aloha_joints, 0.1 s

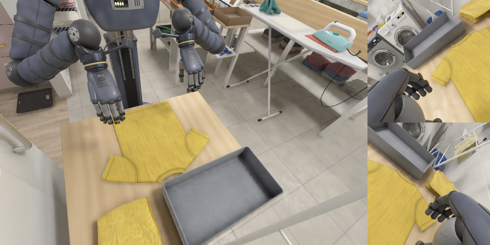R joints 27 33 -31 130 22 -102 44, 472 -171 966, 0 0 -100, 100 0 0, 50, tips 15 14 124, 21 79 125, 4 79 126, -12 80 122, -28 82 109. L joints 35 31 -49 135 19 -108 60, 433 109 966, 0 0 -100, -100 0 0, 50, tips 15 -14 124, 21 -79 125, 4 -80 125, -12 -80 122, -27 -82 109. Torso joints 736. Base. Camera 874 -202 1389, -50 38 -77, 48 87 12
[0.610, 0.533, -0.853, 2.349, 0.331, -1.892, 1.041, 0.52, 0.015, -0.014, 0.124, 0.021, -0.079, 0.125, 0.004, -0.080, 0.125, -0.012, -0.080, 0.122, -0.027, -0.082, 0.109, 0.468, 0.575, -0.549, 2.272, 0.383, -1.778, 0.776, 0.52, 0.015, 0.014, 0.124, 0.021, 0.079, 0.125, 0.004, 0.079, 0.126, -0.012, 0.080, 0.122, -0.028, 0.082, 0.109, 0.736, 0.000, 0.000, 0.000]

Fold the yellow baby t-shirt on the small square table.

[0.607, 0.537, -0.853, 2.362, 0.328, -1.896, 1.045, 0.52, 0.015, -0.014, 0.124, 0.021, -0.079, 0.125, 0.004, -0.080, 0.125, -0.012, -0.079, 0.122, -0.027, -0.082, 0.109, 0.468, 0.575, -0.551, 2.284, 0.379, -1.785, 0.780, 0.52, 0.015, 0.014, 0.124, 0.021, 0.079, 0.125, 0.004, 0.079, 0.126, -0.012, 0.080, 0.122, -0.028, 0.082, 0.109, 0.736, 0.028, 0.000, -0.040]
